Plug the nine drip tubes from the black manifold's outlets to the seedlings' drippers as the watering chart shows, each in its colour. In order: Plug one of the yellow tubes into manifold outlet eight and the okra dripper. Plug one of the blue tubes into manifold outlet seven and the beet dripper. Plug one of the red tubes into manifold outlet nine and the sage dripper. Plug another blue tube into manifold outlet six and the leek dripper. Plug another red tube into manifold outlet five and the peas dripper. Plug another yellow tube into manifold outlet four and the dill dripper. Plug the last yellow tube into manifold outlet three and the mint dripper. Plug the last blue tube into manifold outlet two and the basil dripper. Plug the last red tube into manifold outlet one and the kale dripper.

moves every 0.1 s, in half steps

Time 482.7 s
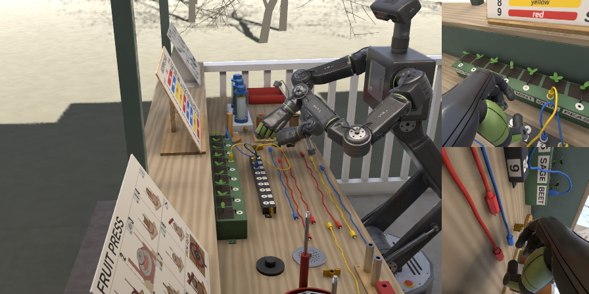C523 R568706741497567574400500496012t518528606i518566608m506543574r490540566l479539560e591639775 L537666675465588532568500574013t517473606i517433608m507456574r490460566l479461560e612649619

L538518410483540486500e562474406
L540534412480542486500e566472413
L539552423476542484500
L538570438471540484500
L536582448466536485500
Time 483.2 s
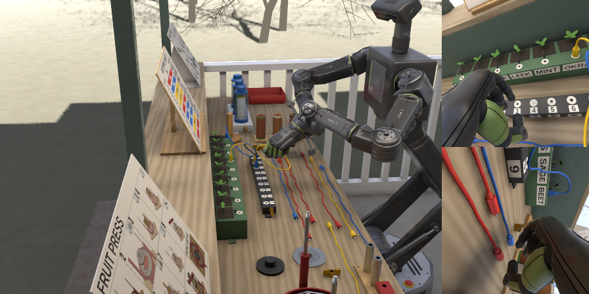C523 R568706741497567574400500496012t518528606i518566608m506543574r490540566l479539560e591639775 L548679653490597521591500543013t517473606i517433608m507456574r490460566l479461560e628643599

L539570445463530488500
L541550436459526489500
L541530427455522491500
L542520420452518491500
L541514419452516491500
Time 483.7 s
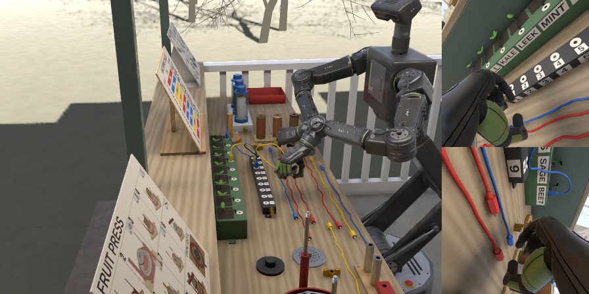C523 R568706741497567574400500496012t518528606i518566608m506543574r490540566l479539560e591639775 L559693632501598482598502519013t517473606i517433608m507456574r490460566l479461560e638641592

L540514417453516492500
L539518420453516492500e530480479
L541526421452512494500
L537534428453508495500
L535544438455504496500
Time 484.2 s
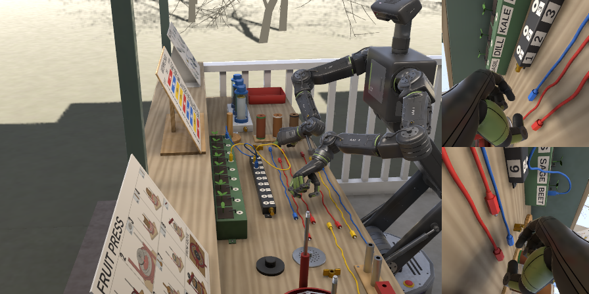C523 R568706741497567574400500496012t518528606i518566608m506543574r490540566l479539560e591640776 L570699608503581441600500505013t517473606i517433608m507456574r490460566l479461560e646637587

L526540452462502498500
L519530468473500498500
L510514485
L504502499497500500500
hold
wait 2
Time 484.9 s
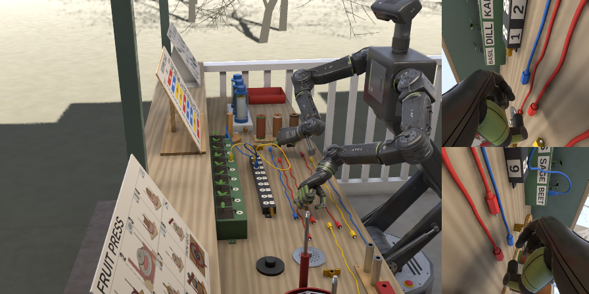C523 R568706741497567574400500496012t518528606i518566608m506543574r490540566l479539560e591640776 L574705600503567426600500505013t517473606i517433608m507456574r490460566l479461560e647641588

hold
hold
L501496504
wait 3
R501510507500498500500 L507522487497504500500
R501522513 L513542476497506500500
